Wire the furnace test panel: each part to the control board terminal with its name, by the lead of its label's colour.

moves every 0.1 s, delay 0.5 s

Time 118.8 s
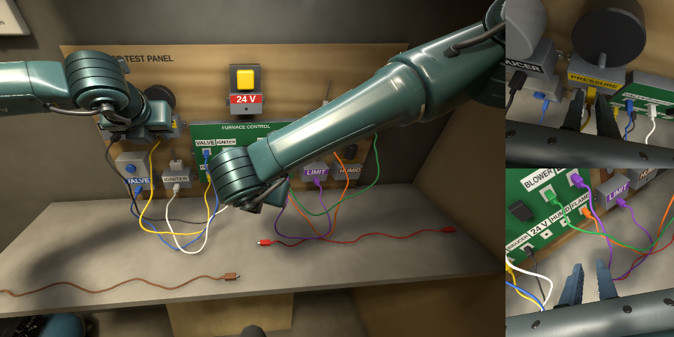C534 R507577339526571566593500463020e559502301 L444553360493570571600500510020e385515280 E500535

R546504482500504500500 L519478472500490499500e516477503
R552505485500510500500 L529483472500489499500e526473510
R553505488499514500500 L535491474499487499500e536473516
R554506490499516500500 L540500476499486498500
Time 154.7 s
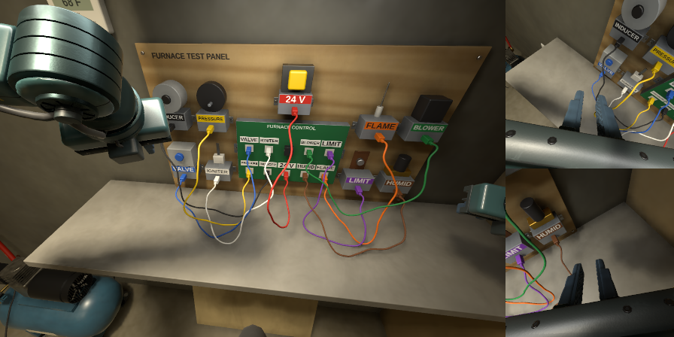C534 R608574321533572561588499453020e633548227 L443545330473571565592500539020e385508276 E500535

R509490498501504500500 L495540509
R508491498 L500533507
R506493499 L501526505
R504496499 L500516504
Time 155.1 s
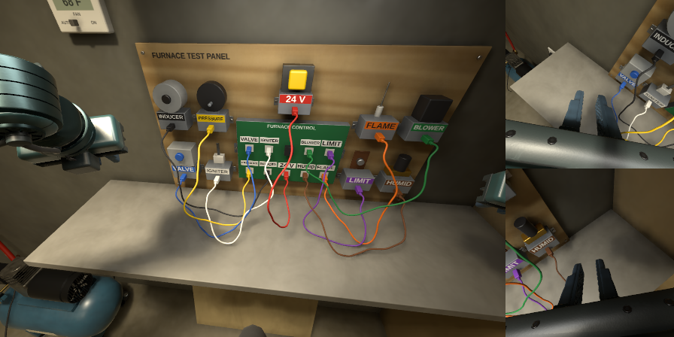C534 R613568320539571558583500445020e633548227 L426556334473571565592500539020e374520265 E500535

L500507502
hold
hold
hold
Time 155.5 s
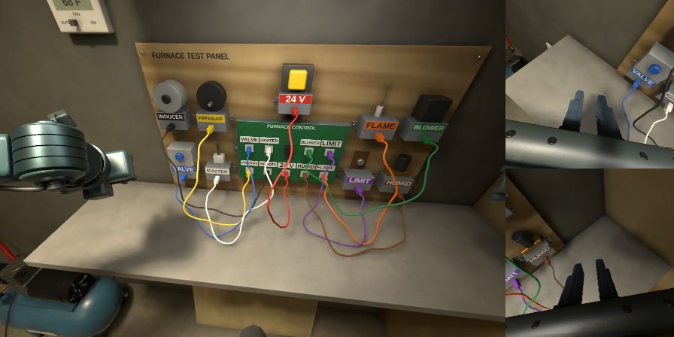C534 R616564319541571558581500442020e633548226 L425571338472571565592500539020e373526267 E500535

hold
hold
hold
hold
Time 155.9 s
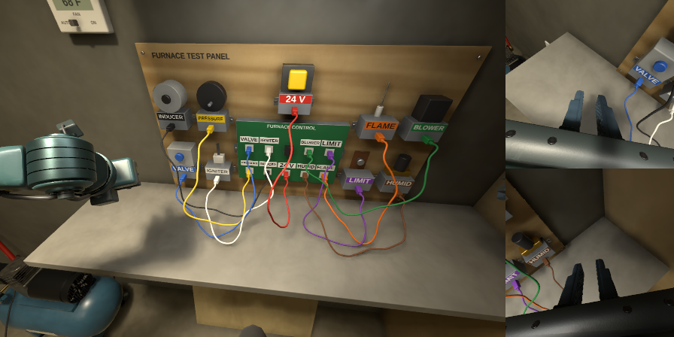C534 R617564319541571558581500442020e633548226 L425573338473571565592500539020e373527268 E500535

hold
hold
hold
hold
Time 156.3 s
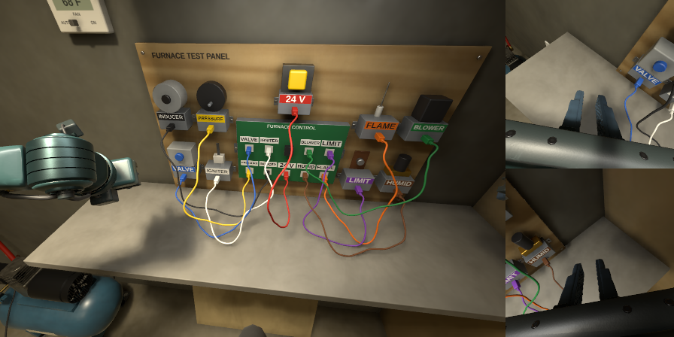C534 R617564319541571558581500442020e633548226 L425573338473571565592500539020e373527268 E500535

hold
hold
hold
hold
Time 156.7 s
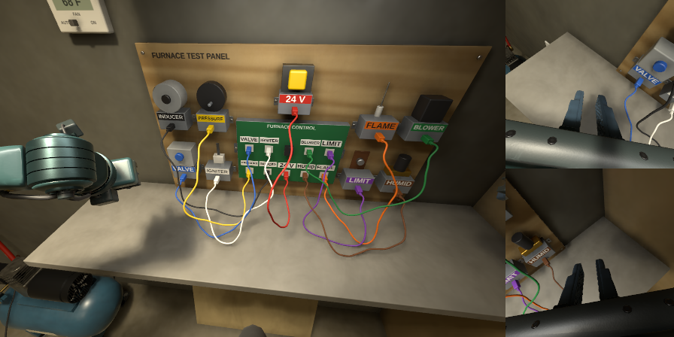C534 R617564319541571558581500442020e633548226 L425573338473571565592500539020e373527268 E500535

done
